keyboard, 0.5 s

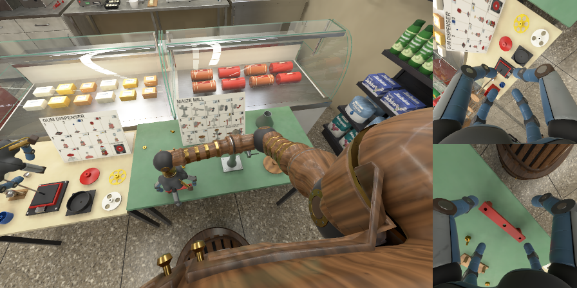R -201 850 307, 0 100 0, -98 0 -20, 154, tips 0 -86 179, 87 0 179, 0 87 179, -87 0 179. L -663 516 253, -32 91 28, 94 34 -3, 56, tips 0 38 179, 37 0 179, 0 -38 179, -37 0 179. Base. Camera 901, 0 82 57, 100 0 0

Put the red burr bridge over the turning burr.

R> f12 x21 thumb 0 11 0 index -13 0 0 middle 0 -12 0 ring 11 0 0
